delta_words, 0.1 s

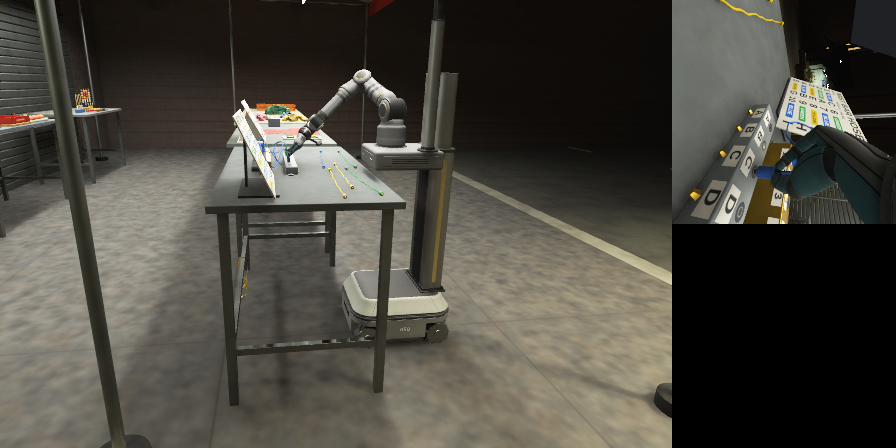R -209 315 1993, -61 79 -7, -9 -15 -98, 0, tips 10 32 103, 13 49 105, 6 37 58. Base. Camera 1203, 1 31 95, 100 -2 0

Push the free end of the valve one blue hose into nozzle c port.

R left 1 down 4 away 1 tipaway 0t503501500i501496498m500500501
